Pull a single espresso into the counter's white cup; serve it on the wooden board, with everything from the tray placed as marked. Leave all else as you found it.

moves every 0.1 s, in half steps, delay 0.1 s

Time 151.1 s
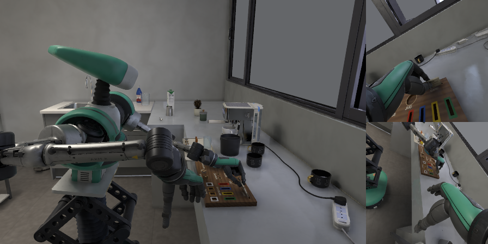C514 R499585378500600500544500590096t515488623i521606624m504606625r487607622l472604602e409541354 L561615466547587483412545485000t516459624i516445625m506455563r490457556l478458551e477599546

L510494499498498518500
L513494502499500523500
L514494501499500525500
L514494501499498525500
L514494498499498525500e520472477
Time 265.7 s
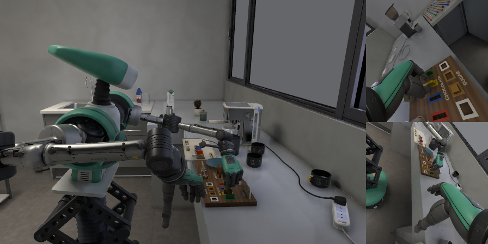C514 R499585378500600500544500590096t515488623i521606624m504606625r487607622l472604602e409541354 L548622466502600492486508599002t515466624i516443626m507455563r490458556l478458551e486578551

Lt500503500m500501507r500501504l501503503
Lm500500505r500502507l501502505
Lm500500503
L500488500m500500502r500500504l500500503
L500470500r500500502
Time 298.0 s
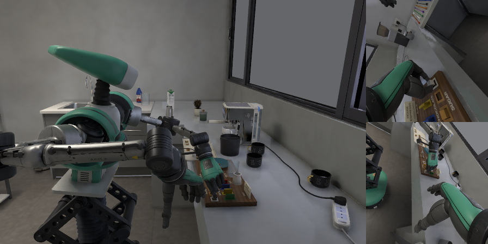C514 R499585378500600500544500590096t515488623i521606624m504606625r487607622l472604602e409541354 L533621456534594501494501600004t515467624i516441626m507456565r490458557l478459552e483582555

L500506500
L500506500
L500506500
L500506500
L500506500
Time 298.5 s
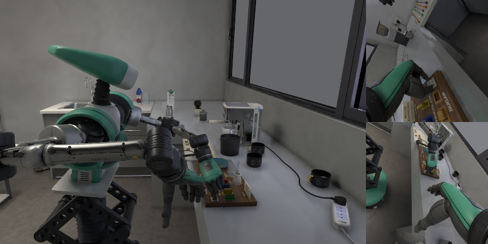C514 R499585378500600500544500590096t515488623i521606624m504606625r487607622l472604602e409541354 L533623456535594501493502600004t515467624i516441626m507456565r490458557l478459552e483583556

L500500500
hold
hold
hold
hold
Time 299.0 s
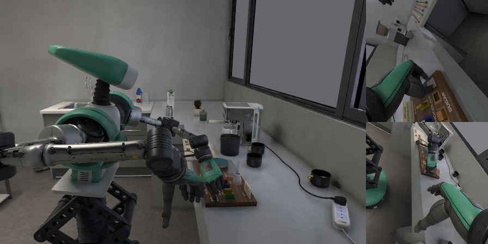C514 R499585378500600500544500590096t515488623i521606624m504606625r487607622l472604602e409541354 L533623456535594501493502600004t515467624i516440626m507456565r490458557l478459552e483583555

hold
Lt501494498i501506498r500499500
Lt500497499i500503499
Lt500501500i500499500r500501500
Lt500501500i500499500r500501500
Lt500502500i500498500
Lt500503500i500498500
Lt500505500i499495500m500500501
Lt500506500i499495500m500499503r500501504l500501502
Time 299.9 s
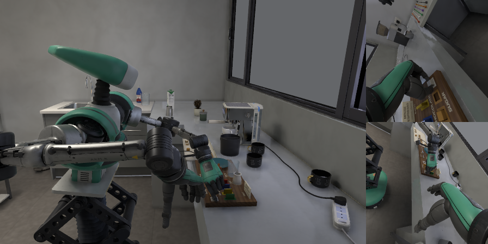C514 R499585378500600500544500590096t515488623i521606624m504606625r487607622l472604602e409541354 L533623456535594501493502600009t515470624i515437626m507456565r490459557l478459552e483583555

Lt501506500m500500504l501503503
Lm499500504l500502505
L500498500t501503500m499500504r500500502
L500482500m500500502r500500502l500499503
L500464503t500500501m500500502r500500502l501500502
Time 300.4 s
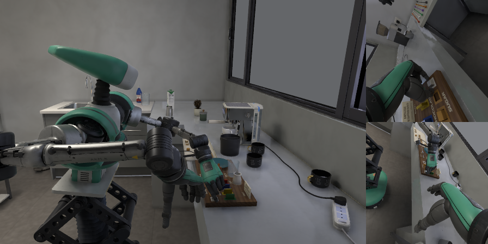C514 R499585378500600500544500590096t515488623i521606624m504606625r487607622l472604602e409541354 L533623456535594501493502600017t515476624i515432626m506456570r490460562l478461557e483583555

L497454524501498501500t500497500m500500502r500500502l501500502
L493458552501498504500r500500502
L488468580498496507500m500500502r500500502
L487484600498496510500m500500502
L487496611499496511500r500500501
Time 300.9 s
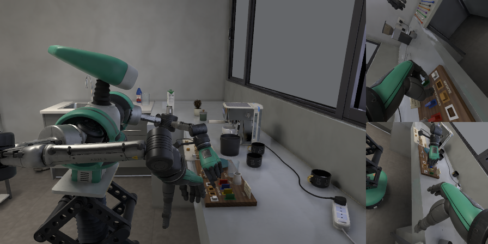C514 R499585378500600500544500590096t515488623i521606624m504606625r487607622l472604602e409541354 L532613468532595501491502600015t515474624i515432626m506456573r490460565l479461559e481580563

L484500614499496511500m500500501
L484500614499496511500e442486579
L485498615499494511500
L485500615499494511500
L484502617501496513500
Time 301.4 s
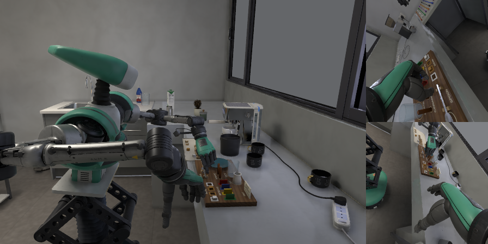C514 R499585378500600500544500590096t515488623i521606624m504606625r487607622l472604602e409541354 L527613500522597501486502599014t515474624i515432626m506456574r490460566l479461559e463577588

L485500615499496511500
L485500615499496511500
L485500615499494511500
L485498615499494511500
L484500614499496511500
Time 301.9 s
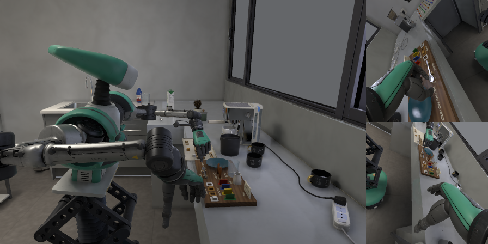C514 R499585378500600500544500590096t515488623i521606624m504606625r487607622l472604602e409541354 L523613526514599501482502598014t515474624i515432626m506456574r490460566l479461559e449573598

L486500614499496511500e453472523
L485502612501496513500
L487500611501496510500
L486508604501496510500
L486518596500496508500
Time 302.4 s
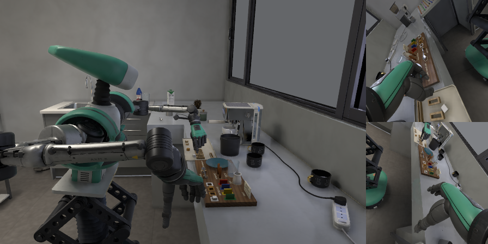C514 R499585378500600500544500590096t515488623i521606624m504606625r487607622l472604602e409542354 L519613555505600500479501598014t515474624i515432626m506456574r490460566l479461559e437567604

L490530570500496508500
L495538542
L499530517
L500514506
hold
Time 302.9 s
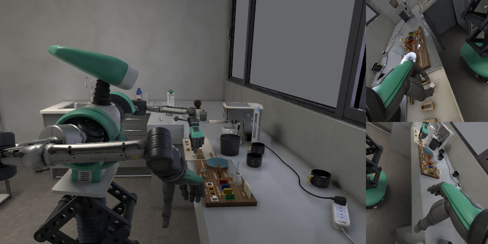C514 R499585378500600500544500590096t515488623i521606624m504606625r487607622l472604602e409542354 L517620568500600500477500597014t515474624i515432626m506456574r490460566l479461559e433567605

hold
L499510499
L500522500
L500528500
L500524500
L500514500
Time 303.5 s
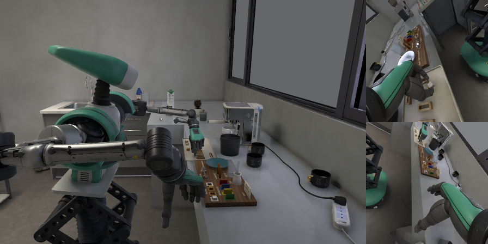C514 R499585378500600500544500590096t515488623i521606624m504606625r487607622l472604602e409542354 L517624568500600500477500597014t515474624i515432626m506456574r490460566l479461559e433568604

hold
hold
Lt500498500i501505499
Lt500496500i501507499
Li501506500
Lt499496500i500504500
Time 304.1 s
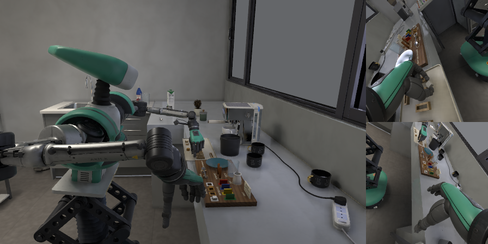C514 R499585378500600500544500590096t515488623i521606624m504606625r487607622l472604602e409542354 L517626568500600500477500597011t516472624i515436625m506456574r490460566l479461559e434568604

Lt499496500i500504500
Li500505500
Lt500499499i500502499
Lt501494498i501506498m500500498r500500498l500500498
L500496500m500500497r500500497
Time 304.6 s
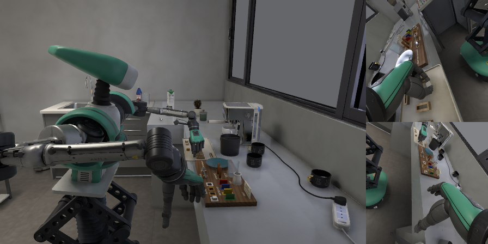C514 R499585378500600500544500590096t515488623i521606624m504606625r487607622l472604602e409542354 L517625568500600500477500597006t514469625i516441626m506456574r490460566l479461559e433568604

L500480500t501492498i501506498l501500497
L500460497m500500497r500500497
L504448478500492500500m500500497r500500497l501499498
L507450454500482500500m500500497l500500498
L513464427500470500500m500500497r500500497l500500498
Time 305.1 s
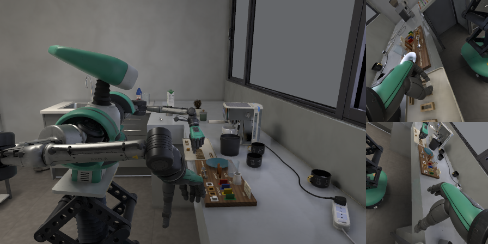C514 R499585378500600500544500590096t515488623i521606624m504606625r487607622l472604602e409542354 L518619567500600500475500597005t515468624i516441625m507456570r490460562l479461556e433567605

L515480412500464500500
L515492403500460500500m500500497r500499498l500499498e516500497
L516494400499460499500
L517494402499460499500
L517496402499460499500t502493498m500500499r500499499l500499499
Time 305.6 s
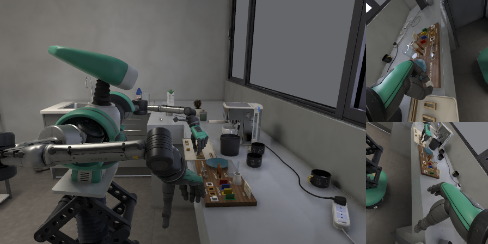C514 R499585378500600500544500590096t515488623i521606624m504606625r487607622l472604602e409542354 L521614545500600501446499584005t515468624i516441625m507456566r490459558l479460553e436567604

L517496402500458500500
L516496400499458501500
L517494402499458499500
L515496403499458499500
L515496403500458500500e581522444
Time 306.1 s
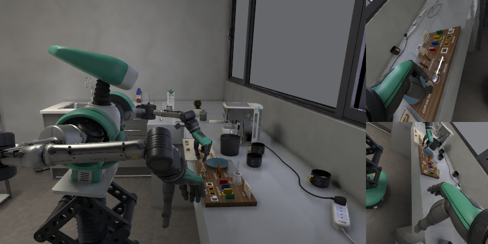C514 R499585378500600500544500590096t515488623i521606624m504606625r487607622l472604602e409542354 L526613517500600501418500557005t515468624i516441625m507456565r490459558l478459552e454574595

L517496402500460500500e586518431
L518496403501460499500
L515498403500460500500
L515508409499462499500
L513520421499466499500
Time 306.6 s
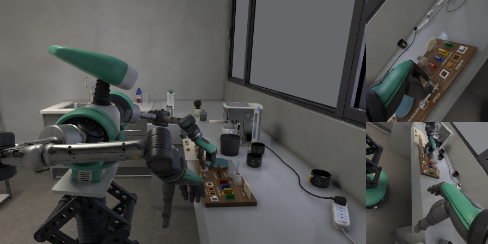C514 R499585378500600500544500590096t515488623i521606624m504606625r487607622l472604602e409541354 L530612492500600500403500524005t515468624i516441625m507456565r490459558l478459552e475580574

L508536452501478499500
L502542482
L500530500
hold
hold
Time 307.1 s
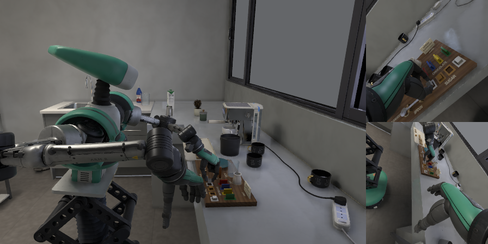C514 R499585378500600500544500590096t515488623i521606624m504606625r487607622l472604602e409541354 L532620484500600501401500511005t515468624i516441625m507456565r490459558l478459552e478584566

hold
L499500499
L500504500500496500500
L500506500499492501500e503498497
L500508500499492501500
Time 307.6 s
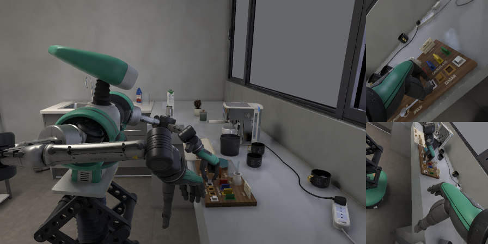C514 R499585378500600500544500590096t515488623i521606624m504606625r487607622l472604602e409542354 L532620484500600501400500509005t515468624i516441625m507456565r490459558l478459552e478584566

L501506501500494500500
L501506501
L500506500
L500508500
L500508500
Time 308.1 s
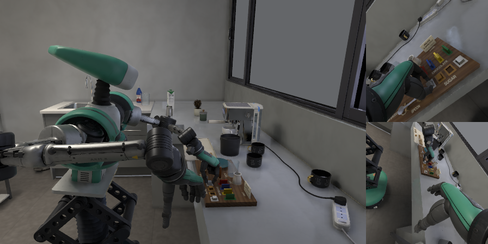C514 R499585378500600500544500590096t515488623i521606624m504606625r487607622l472604602e409542354 L532622484500600500400500506005t515468624i516441625m507456565r490459558l478459552e478584566

hold
hold
L499500501
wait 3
Lt500497499i500503499
Lt500501500i500501500
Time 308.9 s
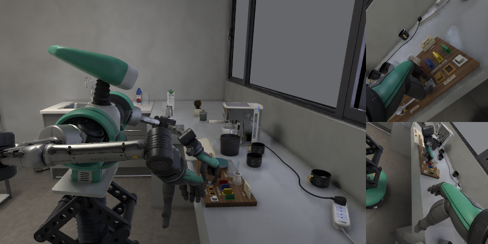C514 R499585378500600500544500590096t515488623i521606624m504606625r487607622l472604602e409542354 L532623484500600500400500506005t515468624i516441625m507456565r490459558l478459552e478585566

Li500499500
Lt500501500i500498500
Lt501502500i500497500
Lt500503500i499496500
Lt500503500i499495500
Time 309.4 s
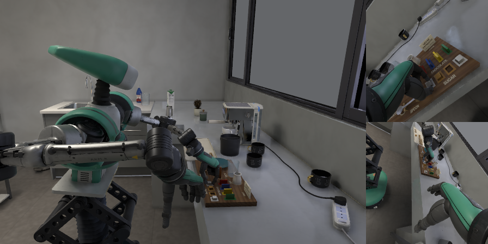C514 R499585378500600500544500590096t515488623i521606624m504606625r487607622l472604602e409542354 L532623484500600500400500506008t515471624i516439625m507456565r490459558l478459552e478585566

Lt500501500
Li500496500
hold
L500490500
L500472500
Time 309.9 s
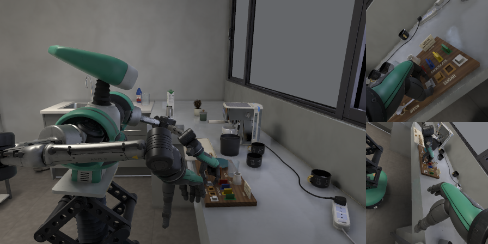C514 R499585378500600500544500590096t515488623i521606624m504606625r487607622l472604602e409542354 L532623484500600500400500506013t515472624i515434625m507456565r490459558l478459552e478584566

L498458513500502500500m500500503r500500502l500500502
L492456536500504500500t500501500m500501506r500500504l500501504
L485468567500508500500m500501507r500501503l500501503
L481482590500510500500m500502504e447482582
L479496602500512500500m500500502r500500502l500500502e430480592
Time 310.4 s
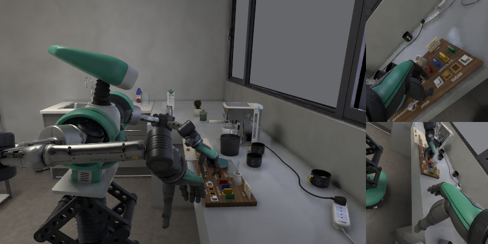C514 R499585378500600500544500590096t515488623i521606624m504606625r487607622l472604602e409542354 L530614493500600500400500510013t515473624i515433625m507457571r490459561l478460555e472580577

L480502607500512500500m499500502r500500502e418476592
L478504608500514500500
L478504608500514500500r500500502l500500502
L476504608500512500500m500499502
L478504608500512500500r500500502
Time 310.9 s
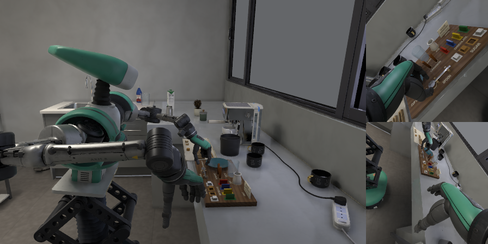C514 R499585378500600500544500590096t515488623i521606624m504606625r487607622l472604602e409541354 L525615518501600501402501520013t515473624i515433625m506457573r490459563l478460557e454575595

L478504608500514500500m500499501r500501502l501501501
L478504608499514501500l501501501
L477504609499512501500
L477504609500512500500
L478504608500512500500
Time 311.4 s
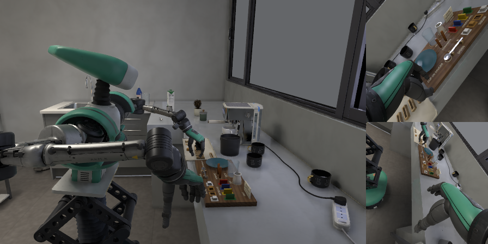C514 R499585378500600500544500590096t515488623i521606624m504606625r487607622l472604602e409541354 L519616549501600500405501533013t515473624i515433625m506456574r490460566l479461560e424561606

L478504608500512500500
L478504608500514500500
L478506608500514500500
L478506605500512500500
L480508598500512500500
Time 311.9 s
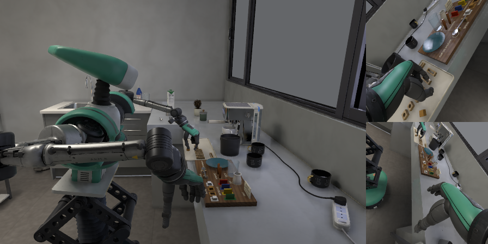C514 R499585378500600500544500590096t515488623i521606624m504606625r487607622l472604602e409541354 L513617576501600499410501544013t515473624i515433625m506456574r490460566l479461560e411552606

L483510583500512500500e483502499
L487516563500508500500
L492514539501506499500
hold
L500500503
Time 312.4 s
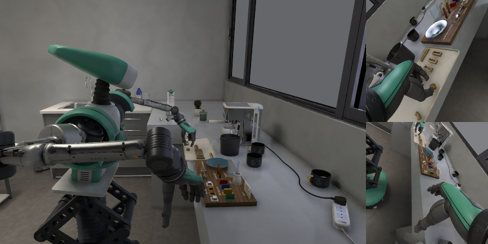C514 R499585378500600500544500590096t515488623i521606624m504606625r487607622l472604602e409541353 L510621593502600499414502550013t515473624i515433625m506456574r490460566l479461560e409553606

hold
hold
L500512500500498500500
L500522500
L500526500
